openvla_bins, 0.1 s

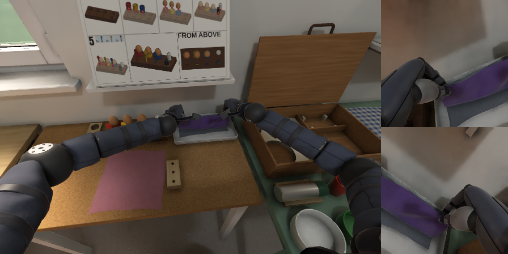R 163 -54 788, -12 43 89, -20 -89 41, 0, tips 15 46 125, 16 58 127, 7 45 63, -10 43 56, -22 42 51. L -30 -31 770, 26 37 89, 13 90 -41, 0, tips 16 -46 125, 16 -58 126, 6 -45 63, -10 -43 56, -22 -42 51. Base. Head -12 46. Camera 616, 0 -69 -72

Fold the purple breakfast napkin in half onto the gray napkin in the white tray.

128 132 128 127 130 128 0 128 128 128 128 128 128 128 128 128 128 128 128 128 128 128 128 133 128 126 129 127 0 128 128 128 128 128 128 128 128 128 128 128 128 128 128 128 128 128 128 128 128
